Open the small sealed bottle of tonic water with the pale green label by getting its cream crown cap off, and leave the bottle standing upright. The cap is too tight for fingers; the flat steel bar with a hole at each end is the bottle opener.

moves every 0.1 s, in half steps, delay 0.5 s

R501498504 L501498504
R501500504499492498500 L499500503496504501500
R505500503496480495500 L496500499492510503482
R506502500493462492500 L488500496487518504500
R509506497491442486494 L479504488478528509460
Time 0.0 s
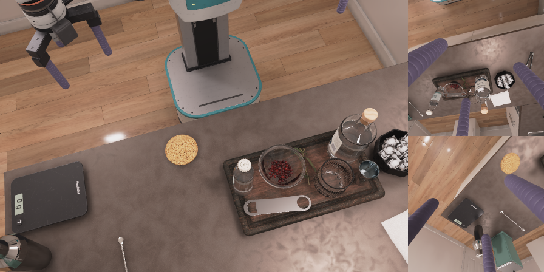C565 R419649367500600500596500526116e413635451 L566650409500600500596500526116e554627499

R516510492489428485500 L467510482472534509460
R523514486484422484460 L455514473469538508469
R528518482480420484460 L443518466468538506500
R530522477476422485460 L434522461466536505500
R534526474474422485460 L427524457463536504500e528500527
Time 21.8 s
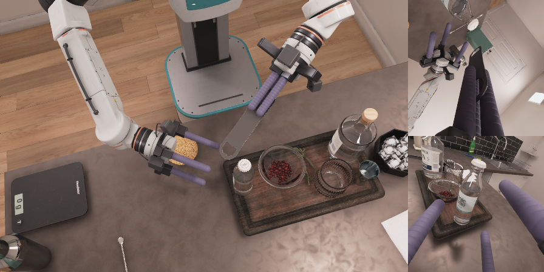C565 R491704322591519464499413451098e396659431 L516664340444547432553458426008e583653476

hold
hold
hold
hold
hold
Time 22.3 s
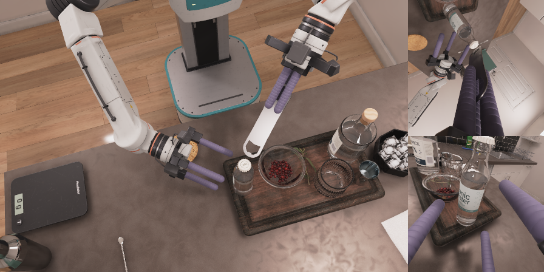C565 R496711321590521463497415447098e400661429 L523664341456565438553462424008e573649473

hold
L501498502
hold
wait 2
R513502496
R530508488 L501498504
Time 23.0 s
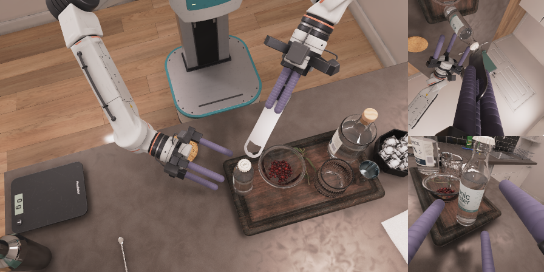C565 R496710321590521462498415447098e400661429 L523664340456565437553462424008e572650473

R547516482500502500500
R558520479
R556516479
R547508482500500500497
R536502488
R525500494
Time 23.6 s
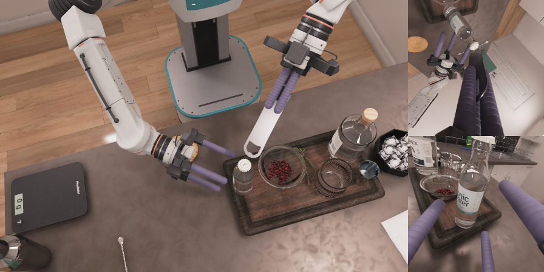C565 R502713318590521462497415447098e404663426 L523664340457565437553462424008e572650473

R514498498
hold
hold
R499498504500500500464
hold
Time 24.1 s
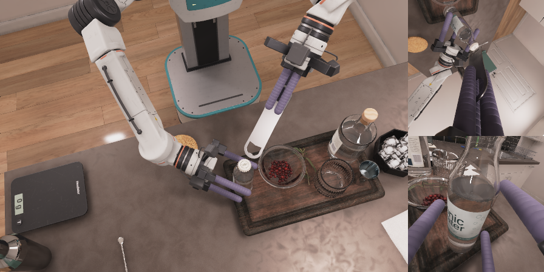C565 R514716313590521462498415447095e414668421 L523664340456565437553462424008e572649473

hold
hold
R501498502500500500490
R501498502500500500490e511504496
R501498502500500500490e511504496
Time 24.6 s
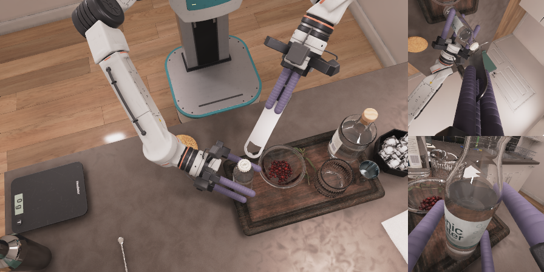C565 R515716313590521462497415447072e415669421 L523664340456565437553462424008e572650473

Re509506495
hold
hold
hold
L491500492
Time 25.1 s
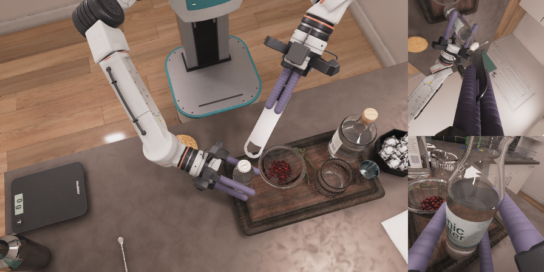C565 R515716313590521462498415447072e416668421 L523664340456565437553462424008e573649473

R501500502 L482504478
R499502503 L474510466
R499504503 L471510463
R501506502 L478514471499500503500
L489518485
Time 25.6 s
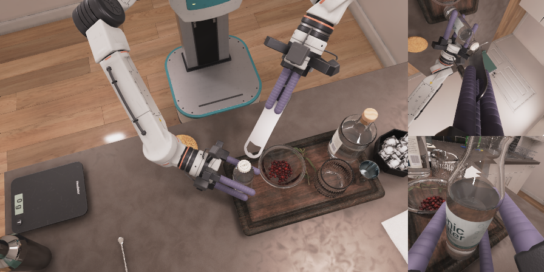C565 R515716313590521462498416447072e416668421 L523664340456565437553462424008e572650472

R501508502 L497520497498500501500
L501520502
L501516504
R501508502500500500500 L503510503
L505504509
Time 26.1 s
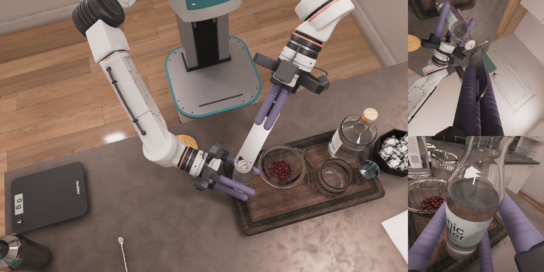C565 R515716313590521462497415447072e416668421 L516668331456564438553463424008e563655464

L508500512
L509496514
L509498514
L508504512499500503500
R498508501 L508508512495500504500
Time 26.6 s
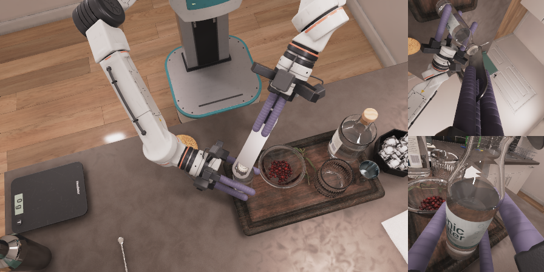C565 R515716313590521462498415447072e415668421 L516672331456564437553462424008e566655465

L511510513491500505500
L511510515492502507500
L511512515492502507500
L509512516490500508500
L509512516492500507500
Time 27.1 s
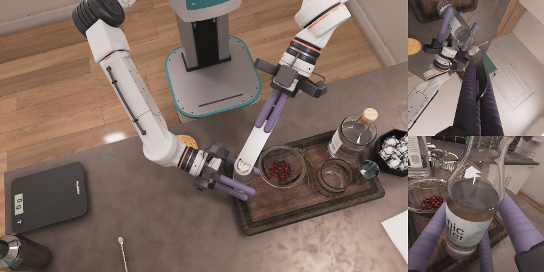C565 R515716313590521462498415447072e416668421 L518672334454561435554461425008e572653469

R497508499 L512510517492500507500
L512512517492502507500
L512514517492502507500
L511516515492500507500
L511518513492500507500
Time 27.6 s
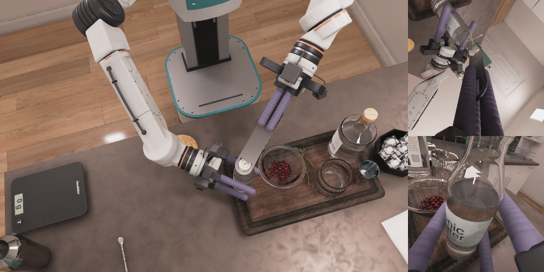C565 R515716313590521462499414449072e415668421 L520676336450547427558456431008e584654476

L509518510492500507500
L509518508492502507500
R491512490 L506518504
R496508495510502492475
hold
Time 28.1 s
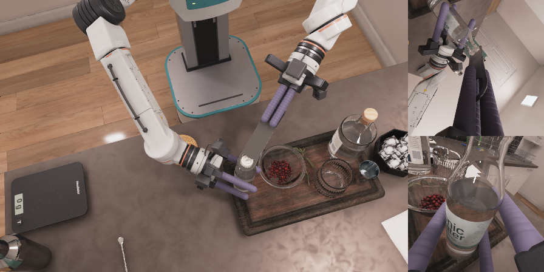C565 R515715314590522462502412453072e416667421 L522677340447537424561454435008e592657480

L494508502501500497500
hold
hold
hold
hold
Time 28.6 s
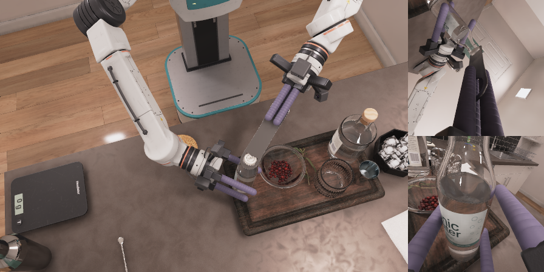C565 R515716313590521461498414449080e415669420 L523679341445531422562453437008e596659481

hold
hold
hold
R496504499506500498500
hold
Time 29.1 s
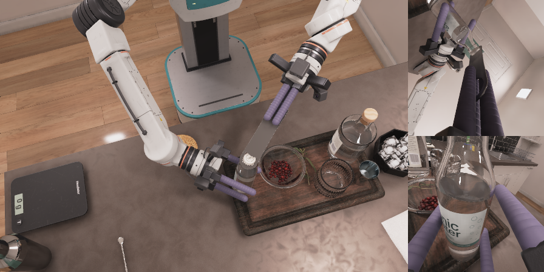C565 R515716313590520461497414449080e415669420 L523679341446531422562453437008e596659481

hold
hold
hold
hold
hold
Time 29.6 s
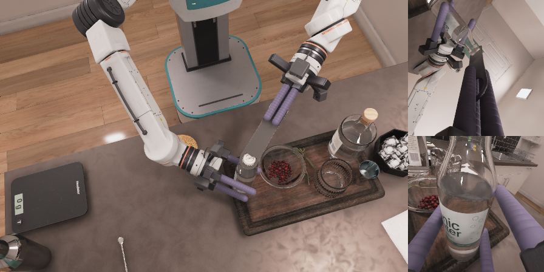C565 R515716313590521461498414449078e415669420 L523679341446531422562453437008e596659481

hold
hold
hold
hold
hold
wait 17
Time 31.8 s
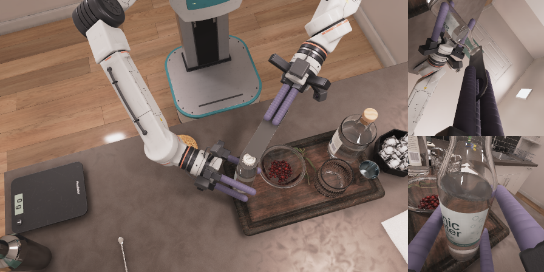C565 R515716313590521461498414450078e415669420 L523679341446531422563453438008e596659481

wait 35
R496504501509500495500 L501510504498500501500
R496504501511500494500 L502512506496500501500
R496504501514500491500 L504514505496500501500
R496506501517500488500 L504514505495502504500
R496506499519500487500 L504516505495502504500
R496508499521500487500 L504516505495500504500
R496508499522500484500
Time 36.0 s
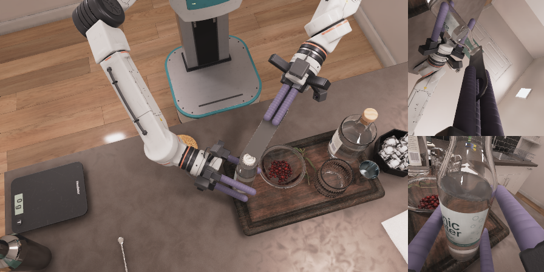C565 R515716313590521461498414450078e415669420 L523679341446530422563453438008e597659482

hold
hold
hold
hold
hold
